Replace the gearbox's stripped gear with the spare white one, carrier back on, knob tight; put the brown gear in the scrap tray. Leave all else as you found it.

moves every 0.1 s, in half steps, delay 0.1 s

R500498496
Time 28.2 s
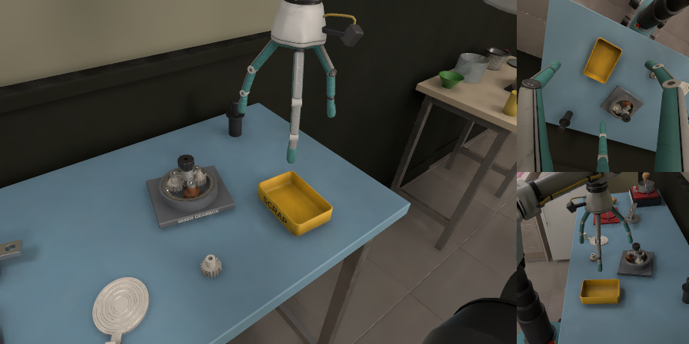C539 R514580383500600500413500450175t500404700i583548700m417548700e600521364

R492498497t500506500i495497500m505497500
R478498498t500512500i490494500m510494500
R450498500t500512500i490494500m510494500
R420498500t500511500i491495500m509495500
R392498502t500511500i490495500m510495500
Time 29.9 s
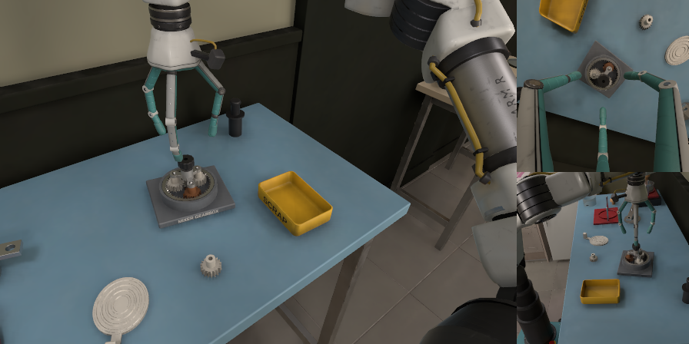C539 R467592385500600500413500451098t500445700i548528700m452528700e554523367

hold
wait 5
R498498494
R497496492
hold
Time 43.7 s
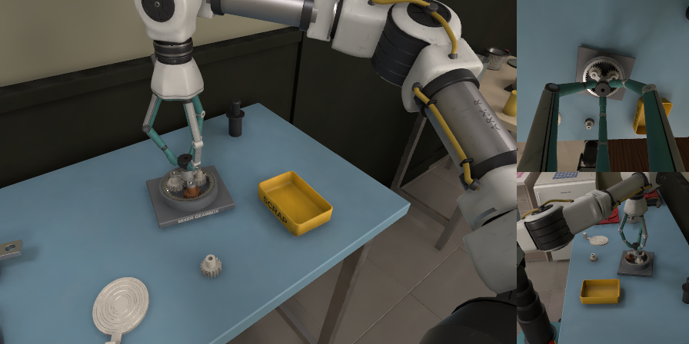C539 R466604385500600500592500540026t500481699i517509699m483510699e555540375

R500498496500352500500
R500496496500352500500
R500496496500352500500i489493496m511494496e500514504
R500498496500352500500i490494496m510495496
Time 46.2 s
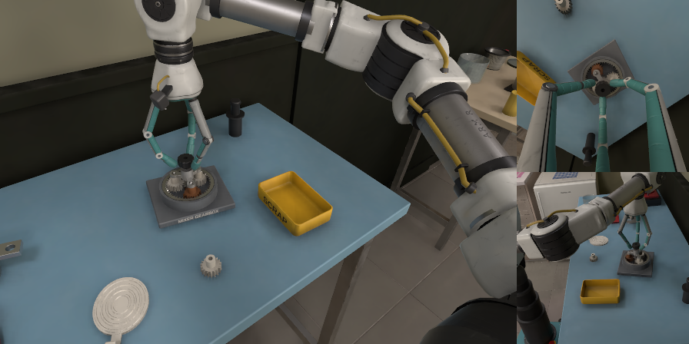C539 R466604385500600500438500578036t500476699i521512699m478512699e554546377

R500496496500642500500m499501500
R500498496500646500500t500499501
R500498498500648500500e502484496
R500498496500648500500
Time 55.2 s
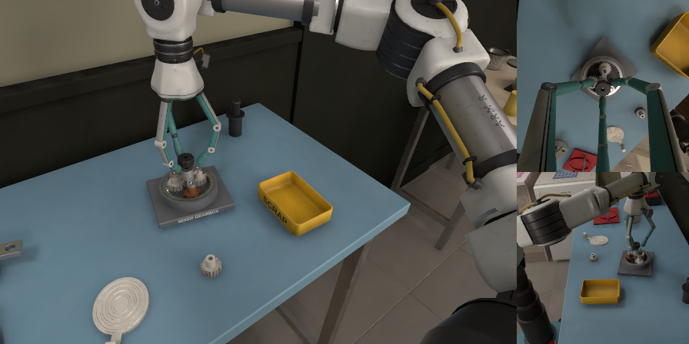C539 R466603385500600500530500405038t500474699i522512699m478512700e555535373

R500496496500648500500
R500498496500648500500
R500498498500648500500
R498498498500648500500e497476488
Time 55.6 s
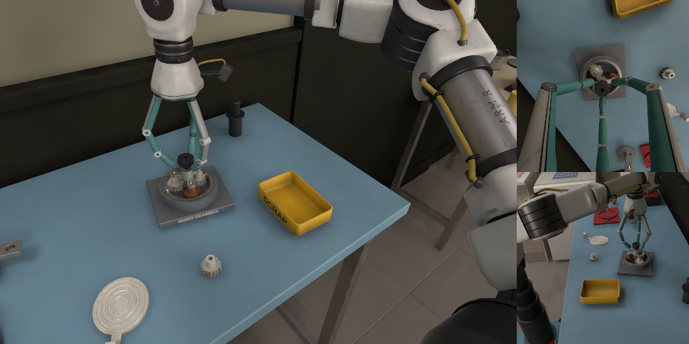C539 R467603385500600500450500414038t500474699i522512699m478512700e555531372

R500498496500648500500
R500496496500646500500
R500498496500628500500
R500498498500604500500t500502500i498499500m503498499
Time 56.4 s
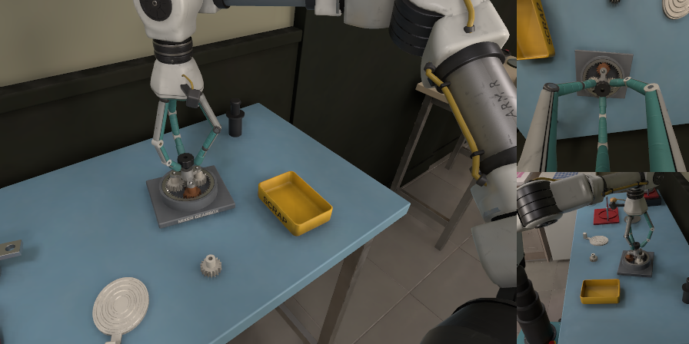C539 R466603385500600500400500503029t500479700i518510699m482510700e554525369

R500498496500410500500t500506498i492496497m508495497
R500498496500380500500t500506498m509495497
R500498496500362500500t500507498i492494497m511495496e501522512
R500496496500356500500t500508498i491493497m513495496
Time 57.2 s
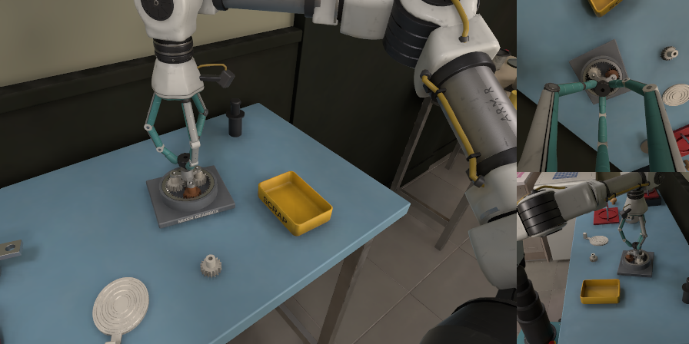C539 R467603385500600500480500402025t500480699i516510698m483509699e555532372

R498496496500352500500
R500498496500352500500
R498496496502352500500e499520508
R500496496502352500500
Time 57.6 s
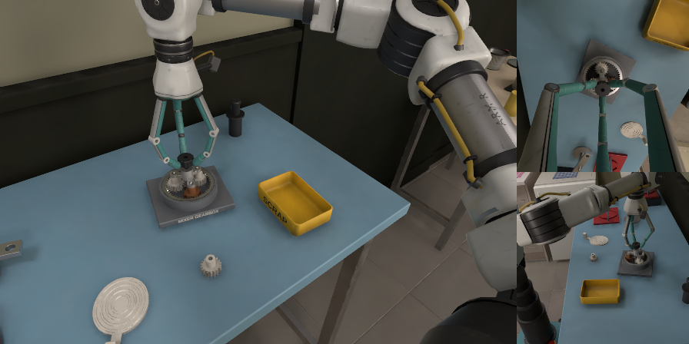C539 R467603385500600500559500419025t500480699i517509698m483509699e555536374

R498496496500352500500
R500496496500352500500
R500498496500352500500
R500496496500350500500e500518506
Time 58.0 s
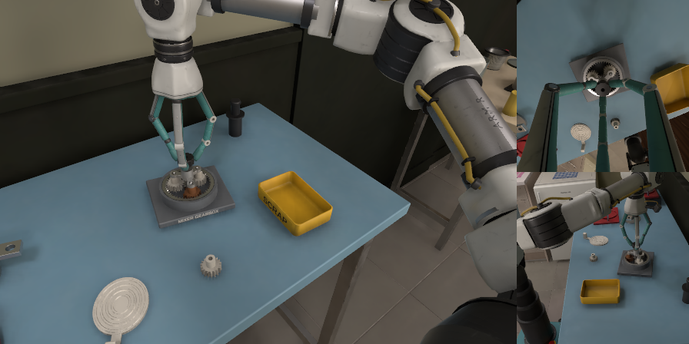C539 R467603385500600500598500478025t500481699i517509699m484509699e555539375

R498496496500350500500
R498496496500352500500
R498496496500352500500
R500496496500352500500
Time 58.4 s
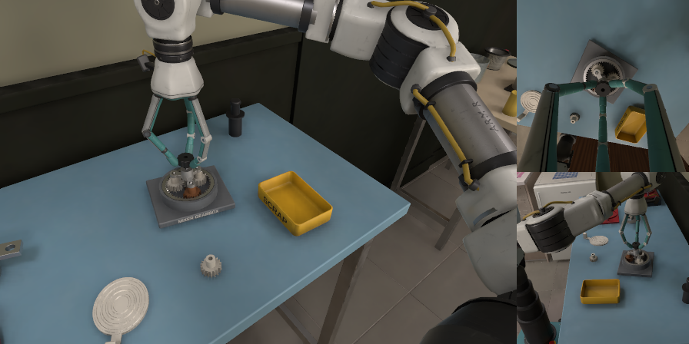C539 R466603385500600500582500558025t500481699i517510699m484510699e554542376

R500496496500352500500e500514504
R500498496500352500500
R500496496500352500500
R500494496500352500500
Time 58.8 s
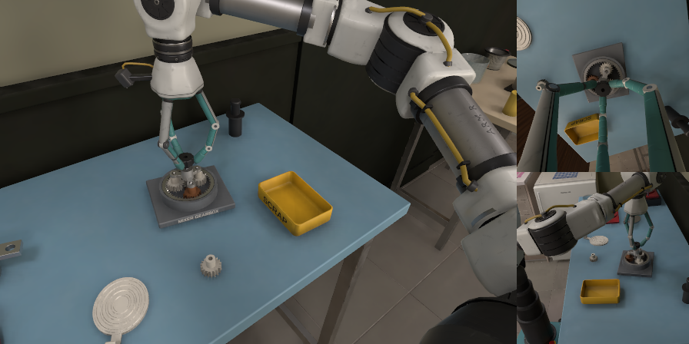C539 R467603385500600500502500600025t500481699i517510699m484510699e554544377

R500494496500352500500
R500494496500354500500
R500494496500370500500t500508497i489492496m513494495e500508502
R500492496500394500500t500507498i490493497m512495496
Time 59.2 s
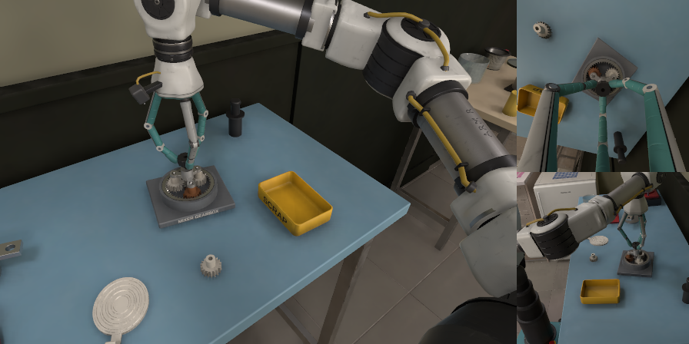C539 R467603385500600500429500571025t500481699i517510699m484510699e554546377

R500494496500432500500t500509498i488492496m514493495
Rt500510497i486491495m516492494
Rt500512496i484489494m518491493
hold
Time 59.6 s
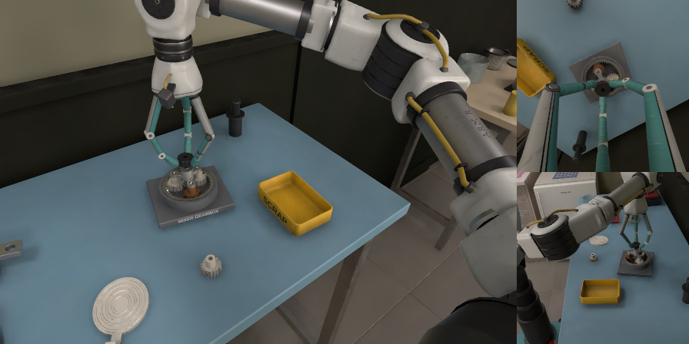C539 R467603385500600500412500547025t500481699i517510699m484510699e554546377

hold
hold
R500496496500496500500t500506498i492495497m509495497
R500498496500494500500t500499500i500500501m500500501
R500498496500498500500i501500500m499501500
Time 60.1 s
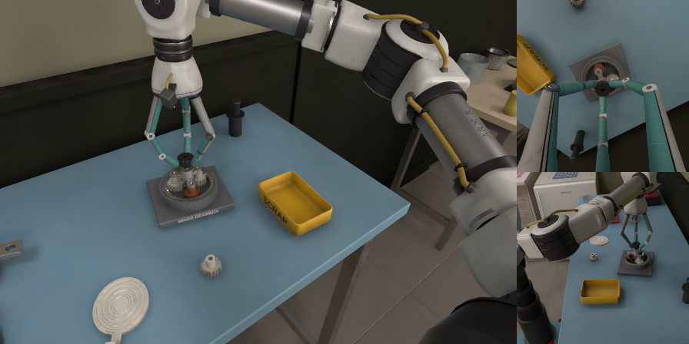C539 R467603385500600500411500546026t500480699i517510699m483510699e554546377

R500498496502506500500t500499500i501500500m499501500
R498500496502528500500t500498500i502501499m499501499
R498498496500554500500t500497500i502501500m498501500
R500498496500590500500i503501500m498501500
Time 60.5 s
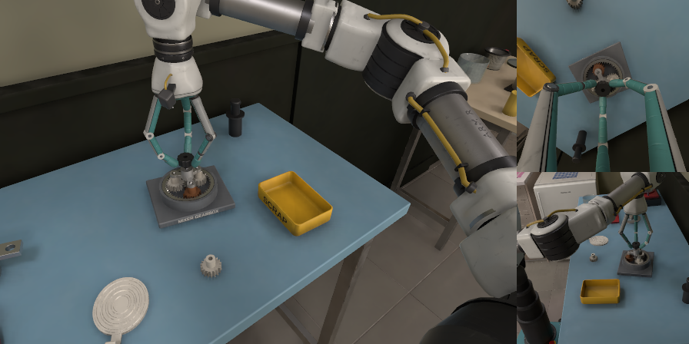C539 R466603385500600500417500556032t500478699i519511699m481511699e554546377

R500498498500618500500t500498500m498501500
R500498498500638500500t500498500i502501500m498501500e502490498
R500498496500644500500
R500498496500648500500i501501500
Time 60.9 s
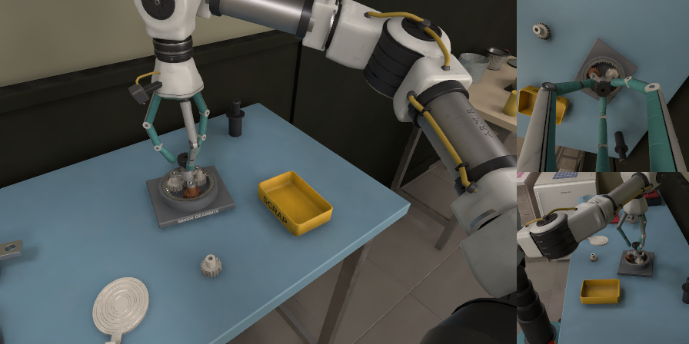C539 R467603385500600500483500599037t500475699i522512699m478513699e554545377

R500498496500648500500t500499500
R500498496500648500500t500499501e502484496
R498498496500648500500
R498498498500648500500
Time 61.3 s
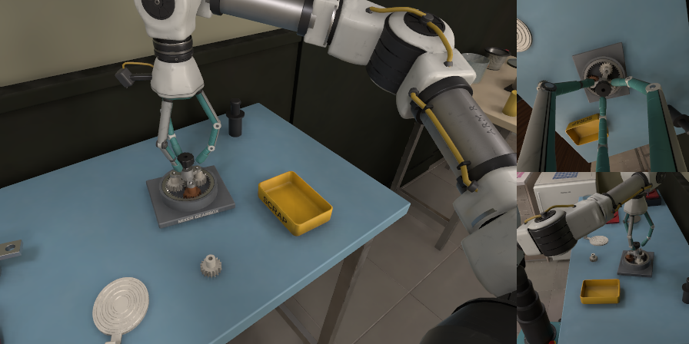C539 R467603385500600500553500585038t500474700i522513699m478513699e554542376

R500498496500648500500
R500498498500648500500
R500496498502648500500
R500498496500648500500e502480494
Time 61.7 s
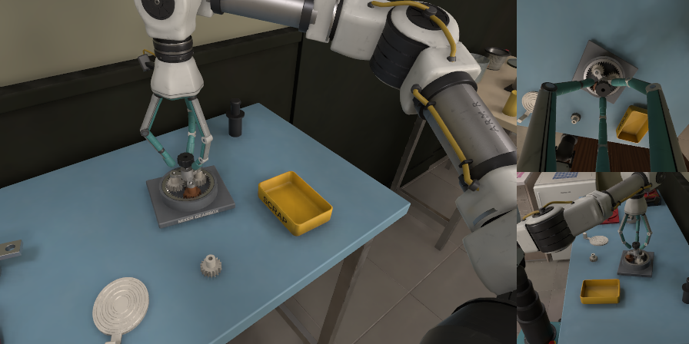C539 R467603385500600500600500508038t500474700i522513699m478513699e555540375

R500498496500648500500
R500498496500648500500
R500496496500648500500
R498498496500648500500
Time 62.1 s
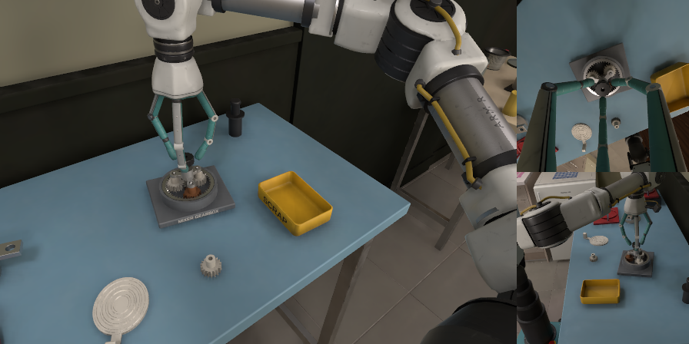C539 R467603385500600500573500432038t500474700i522513699m478513699e555537374

R498498496500648500500
R498498496500648500500
R500498498500648500500e499482492
R500498498500648500500
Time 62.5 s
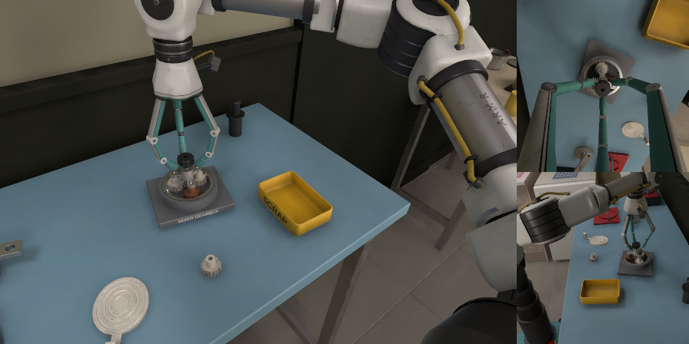C539 R466603385500600500509500400038t500474700i522513699m478513699e555534373

R500496498500648500500
R500498496500648500500
R500496496500648500500e497476488
R500498496500648500500
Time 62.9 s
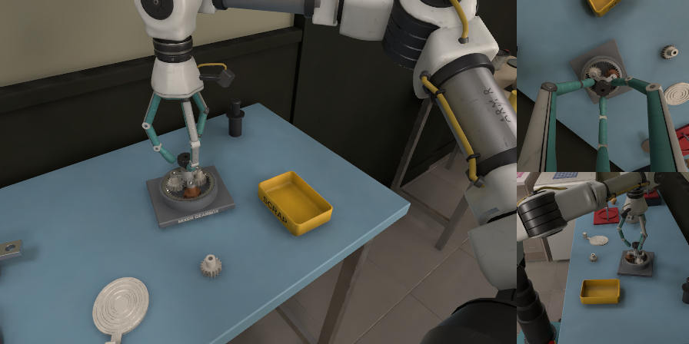C539 R466603385500600500433500426038t500474700i522513699m478513699e555530371

R500498496500644500500
R500498496500626500500
R500498498498602500500t500503500i498499500m502499500
R500498498500568500500t500505500i496498500m504498500
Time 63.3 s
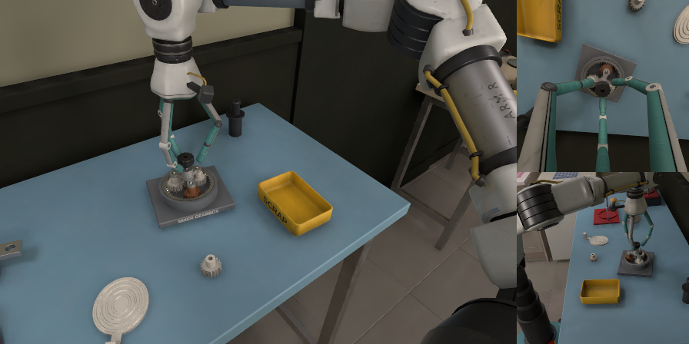C539 R467603385500600500400500495035t500476700i521512699m479512699e555526369

Rt500505500m504498500
R500498496500492500500t500504500i497498500m504498500
R498496496500452500500t500503499i497498499m503498499
R498496498500410500500t500507498i492495498m509495497e503518510
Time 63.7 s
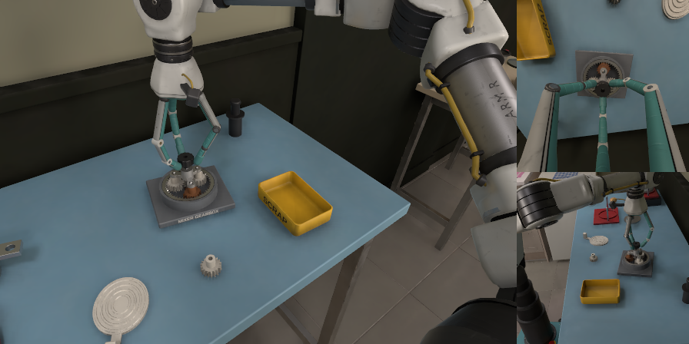C539 R467603385500600500400500496028t500480700i517510699m481510700e555526369

R498498498500380500500i493496498
R500496496500362500500t500508498i492495498m511496497
R500496496500356500500t500509497i490494496m512495496
R498496496500354500500t500509497i489493496m513494496
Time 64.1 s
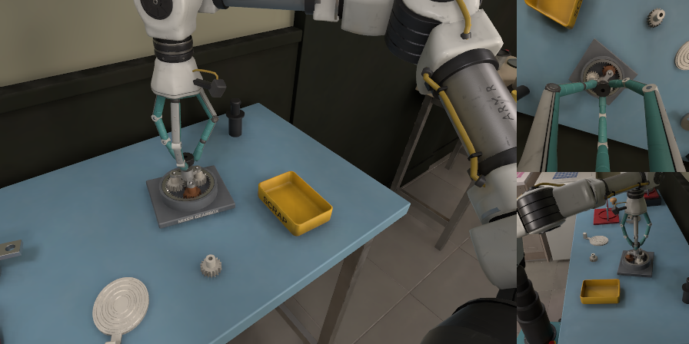C539 R467603385500600500434500425025t500481699i516510699m483509699e555530371

R498496496500352500500e501522510
R498496496502352500500
R500496496502352500500t500510497m514494496
R500496496500352500500t500509497m513495496
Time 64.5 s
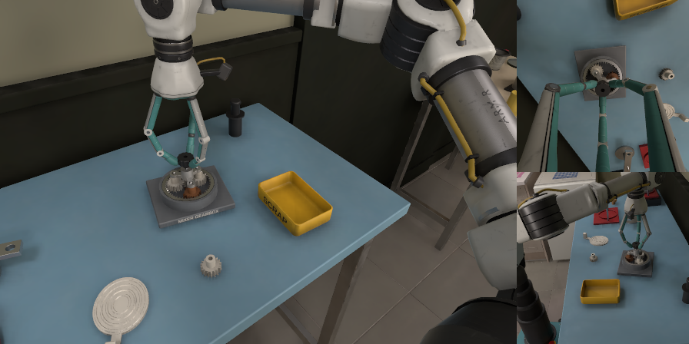C539 R467603385500600500511500401025t500481699i516509699m483509699e555533373

R500496496500352500500
R500496496500352500500t500510497i488493496
R500496494500352500500t500509497i489494496
R500496494500352500500e500516506
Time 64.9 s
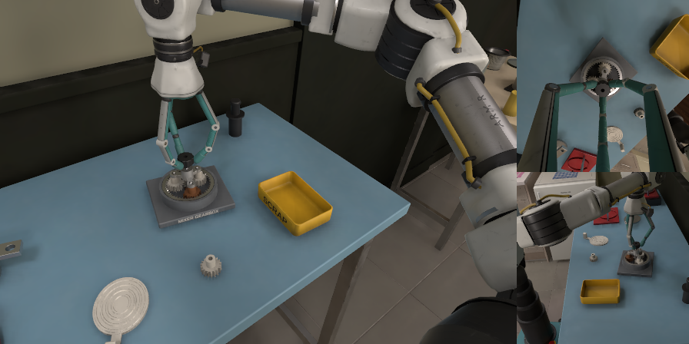C539 R467603385500600500581500441025t500481699i516509699m483510699e555537374

R500496494500352500500t500511497i487493495m514493495
R500496496500350500500t500512496i485492494m516493494
R500498496500350500500t500513496i482491493m518490493
R500498496500352500500
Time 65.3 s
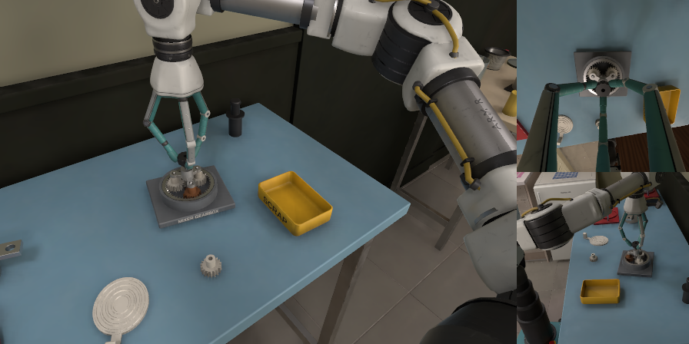C539 R466602385500600500600500510025t500482698i517509698m484510699e554540375

R500498496500352500500
R500498496500352500500m517490494
R500498498500352500500e502512504
R500498496500352500500
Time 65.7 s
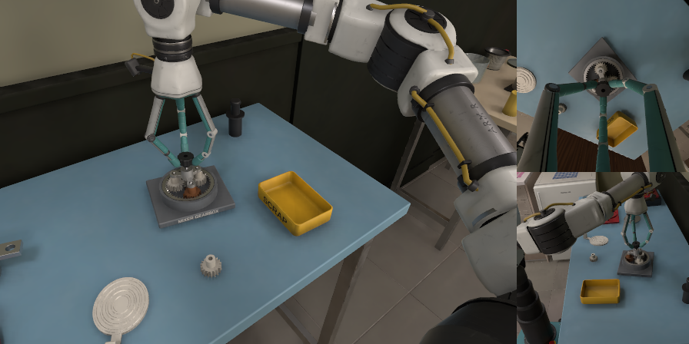C539 R467602385500600500560500580025t500482698i517509698m484510699e554542376

R500498496500352500500
R500496496500352500500
R498496498500352500500
R500494496500352500500
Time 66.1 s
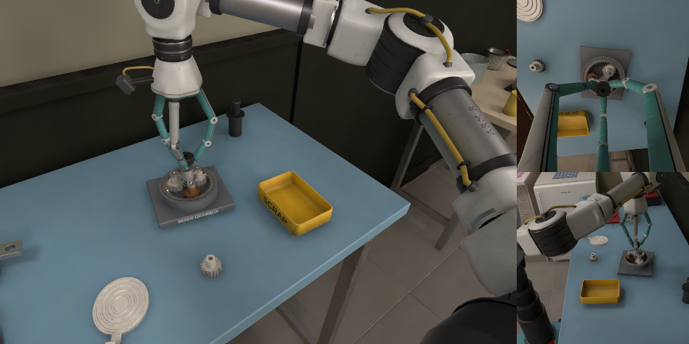C539 R467602385500600500471500596025t500482698i516509698m484510699e554544377

R500494496500356500500
R500496496500372500500
R498496498500396500500
R500496498500432500500
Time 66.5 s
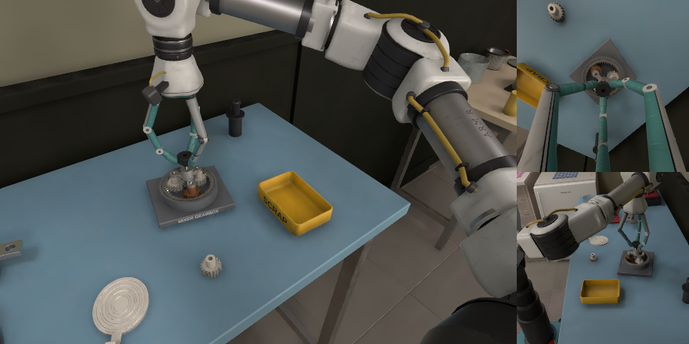C539 R467602385500600500417500555025t500482698i516510698m484510699e554547377

hold
R500498496t500507499i488495496m512493496
hold
hold
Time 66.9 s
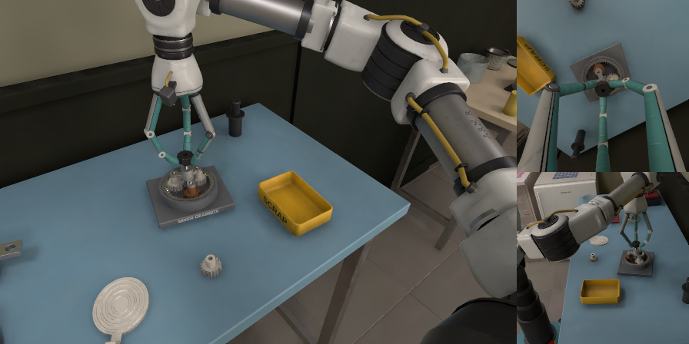C539 R467602385500600500412500547025t500481699i516510698m483510699e554547377

hold
R498484496
R504468494500506500500
R522450478502520500500e524472496
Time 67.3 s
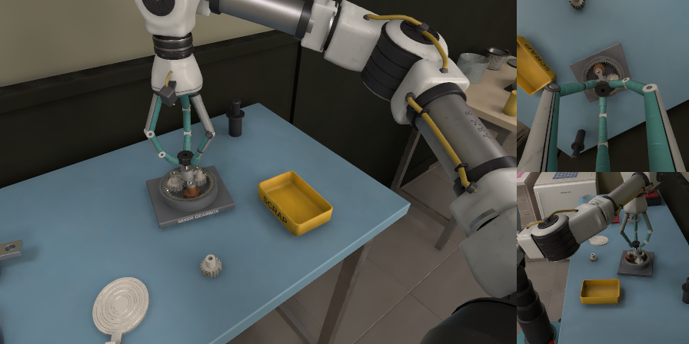C539 R467599385500600499412500548025t500481699i516510698m483510699e553546377

R547446460502534500500e548466498
R578456438500546500500
R599474425500550500500
R608496418498552500500
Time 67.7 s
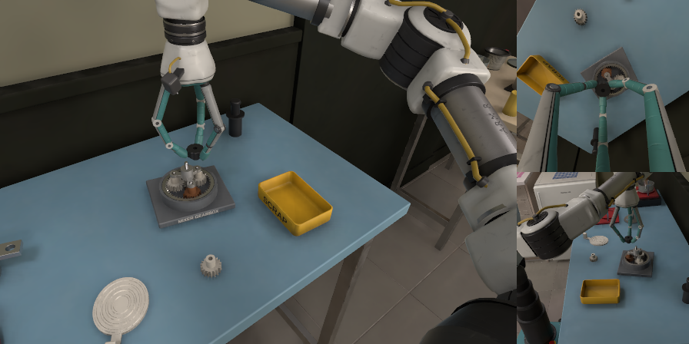C539 R479593375500600501427499568025t500481699i516510698m483510699e564541377

R606518420498552500500t500509497i487494496m513493495
R591552429498552498500t500510497i485493495m515492495
R568586445498552498500t500512496i483492494m517491494e571532507
R543612463498552498500m518490493
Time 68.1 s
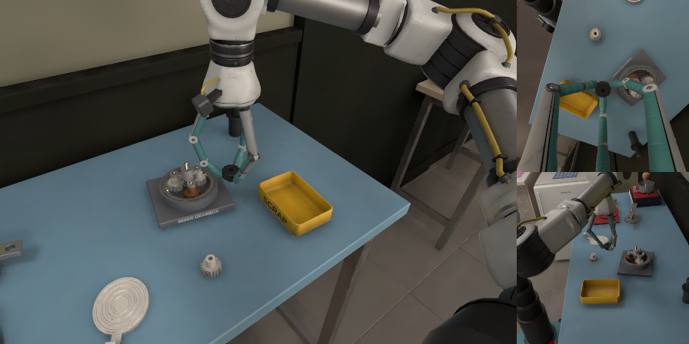C539 R494602365500600500450499586025t500482699i516510698m483510699e579544379

R524620476498550498500t500507498i488494496m513493496
R511604485500544500500
R503580492500536500500
R502558496m513493495
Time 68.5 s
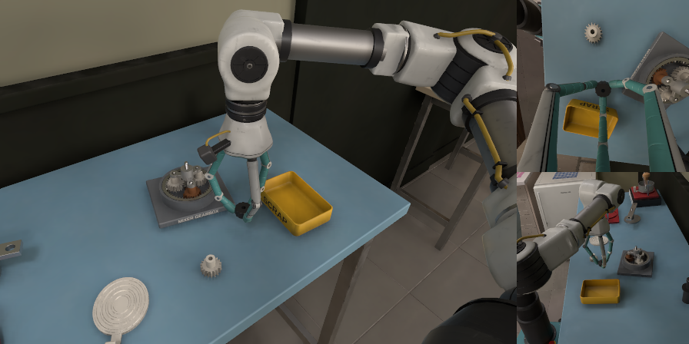C539 R496619363500600500472500596025t500482699i516510698m483510699e582551380

R500544496500512500500
R500532498
R498520498
R500510496
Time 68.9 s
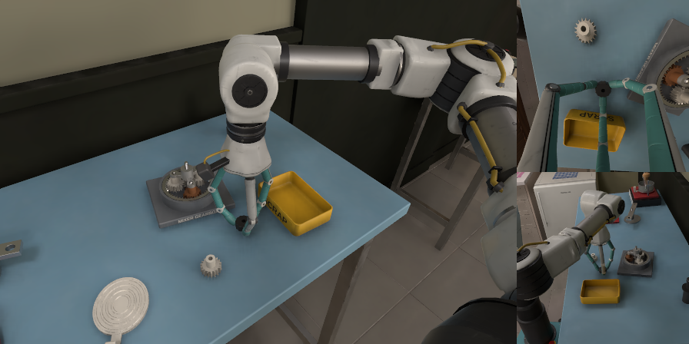C539 R496624363500600500475500597025t500481699i516510698m483510699e582554381

hold
Rt500508498i487493496m514493496
Rt500510497i485492494m516492494
Rt500511497i483491494m518490494
Rt500512496i482491493m519490493
Rt500506498i491495497m509495497
R500498496t500499500i500500501m500500501
Ri501500500m499500500
R500496498t500498500i501501500m499501500
R498488498t500498500i502501499m499501499
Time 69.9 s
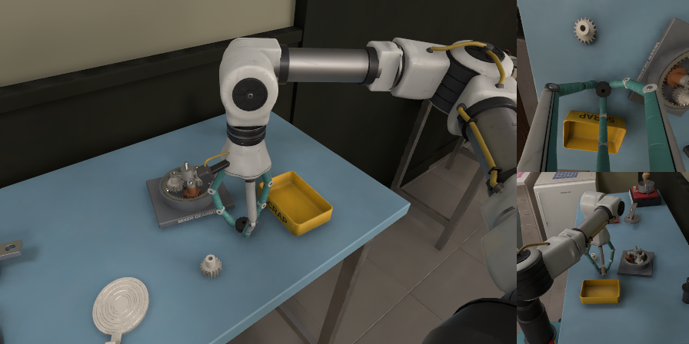C539 R496624363500600500475500597028t500480699i518511699m482511699e583554381

R498476498t500497500i502501500m498501500
R498452496500502500500t500495500i505502500m496502500
R498424496500508500500t500495501i504502501e505462492
R492400501500520500500m497501501
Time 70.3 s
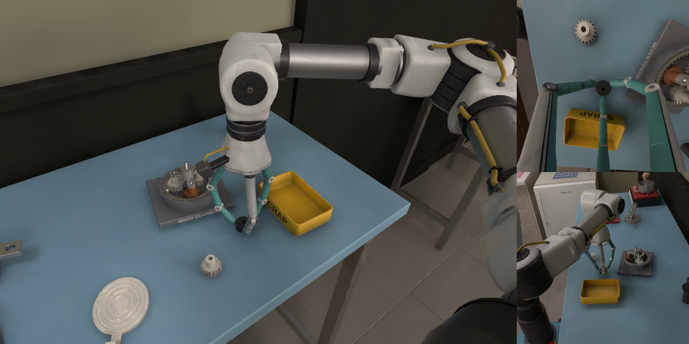C539 R496620363500600500476500597037t500475699i522513699m479513699e582551380

R483382509500530500500
R465384521500540500500t500502500i499499500m501499500
R445396538500544500500t500507498i492495498m508495497
R424422552500546500500t500502500i498499500m503498500
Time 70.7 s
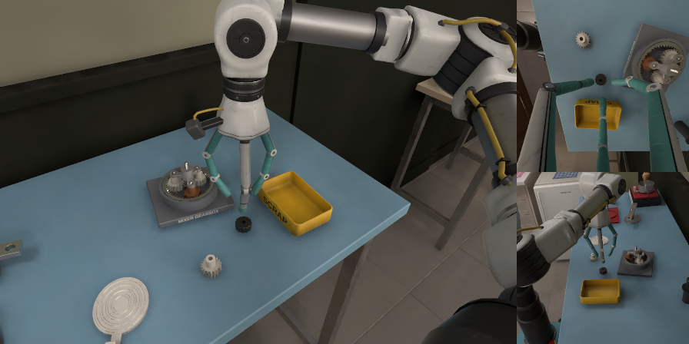C539 R491600366500600500496500600034t500476699i521512699m480512699e578542378

R408450563500544500500m499501501
R401476569502544500500t500497501i503502501e411484490
R399498572502546500500m498501500e409490489
R410512563502546500500
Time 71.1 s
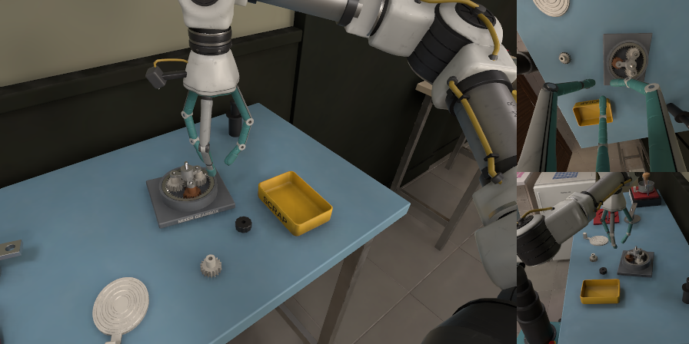C539 R478595376500600499518501598035t500476700i521512699m479512700e563539376

R429522549502546500500
R454524531502544502500
R477520516502544502500
R492512505502538502500
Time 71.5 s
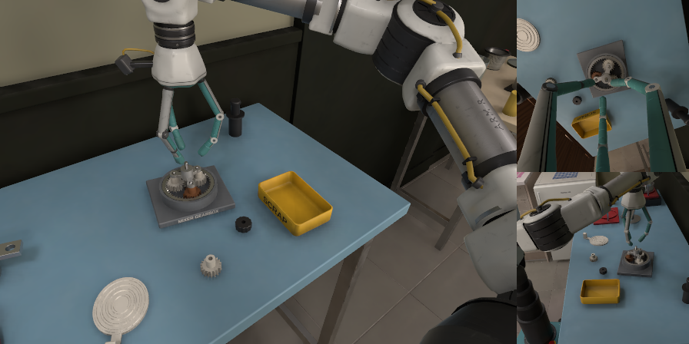C539 R467598384500600499542500591036t500475700i521512699m478512699e554540375

R498506498
hold
hold
hold
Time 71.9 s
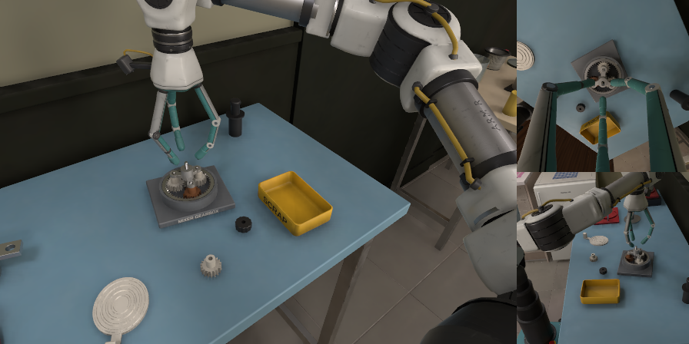C539 R466599385500600500554500584036t500475700i521512699m478512699e554540375

hold
R500502496500502500500
R500506496500504500500
R500514496500506500500
R498522498500506500500
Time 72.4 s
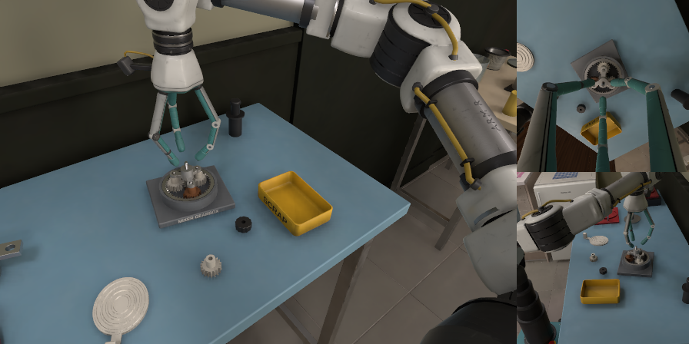C539 R467601385500600500556500583036t500475700i521512699m478512699e555540376

R498530498500506500500
R498534498500506500500
R500534498
R500532496500506500500
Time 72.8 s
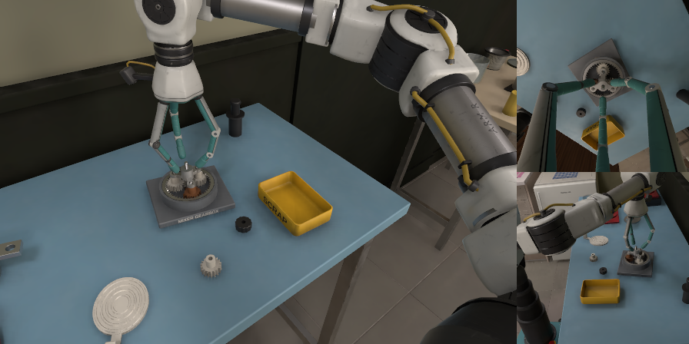C539 R466606385500600500558500581036t500475700i521512699m478512699e555543376

R500526496
R500518496t500503500i498499500m502499500
R500510498t500505500i497498500m504498500
Rt500505500i497498500m504498500
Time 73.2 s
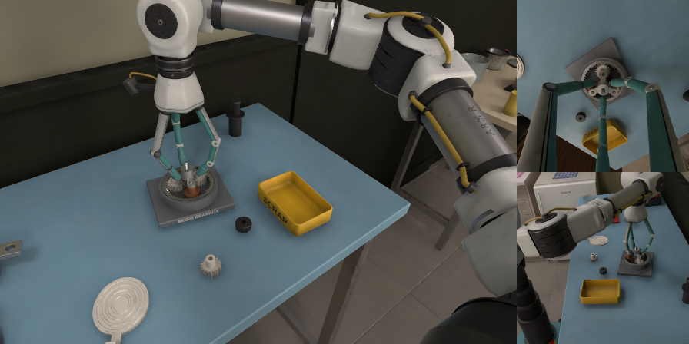C539 R466610385500600500560501580030t500479700i519511699m481511699e555545377

Rt500505500i497498500m504498500
R500500496t500504500i497498500m504498500
Rt500503500i497498500m504498500
Rt500502499m502499499
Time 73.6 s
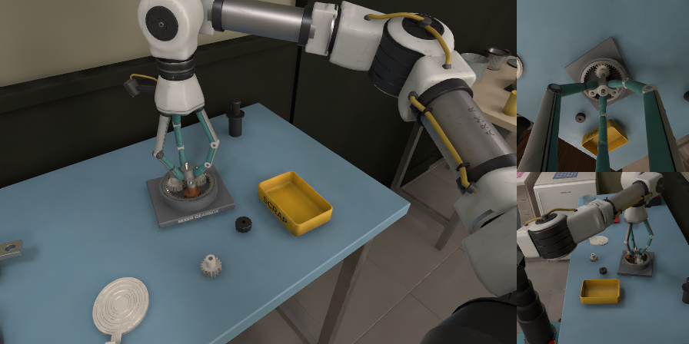C539 R467610385500600500560501580022t500483700i516509699m485509699e555545377

Rt500507497i492496497m508495497
Rt500511496i487493495m513492495
R498490498
R500476498
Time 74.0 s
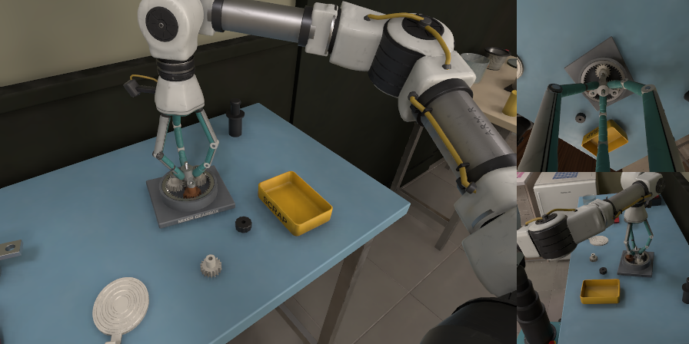C539 R466610385500600500560501580018t500485698i514508698m486509699e555545377

R498460496t500510497i488493496m513492495
R500448496
R500438498502502500500
R504432500500504500500
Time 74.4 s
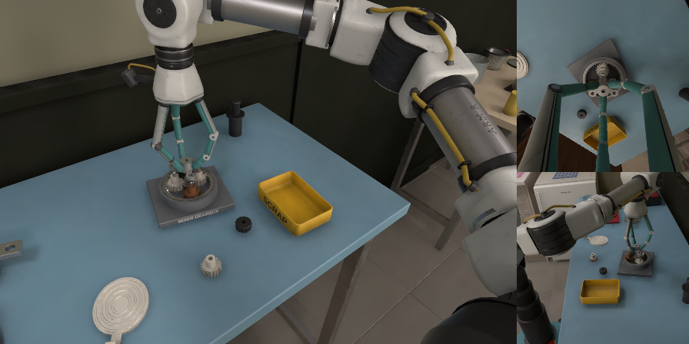C539 R467603385500600500560500580018t500485698i514508698m486509699e555542376

R521434514500510500500
R549442539500518500500
R579460562500522498500e562484503
R598476579500526498500
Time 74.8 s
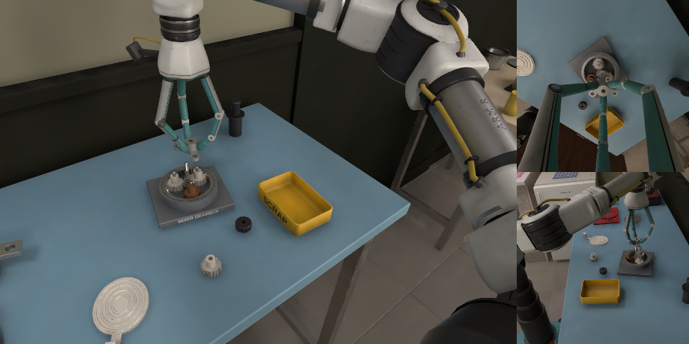C539 R475594392500600500567500574018t500485698i514508698m486509699e560538376

R606496584500526500500
R606514584500526500500
R594544575502526500500
R574580559502526498500
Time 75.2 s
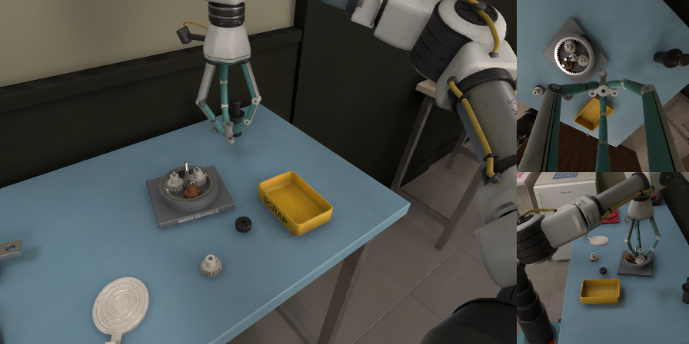C539 R491597406499600500578501563018t500485698i514508698m486509699e573540377

R549606539502526498500
R528618520500526498500
R513604507500524500500
R504582500500518500500
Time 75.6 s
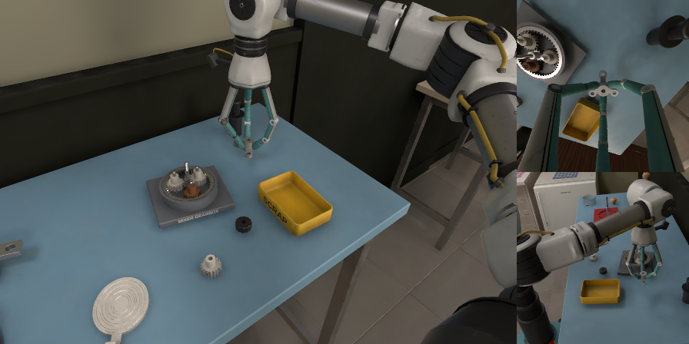C539 R497615410500600500586500551018t500485698i514508698m486509699e580548380

R502560498502514500500
R500546496e502518504
R498534496e504510502
R500524496
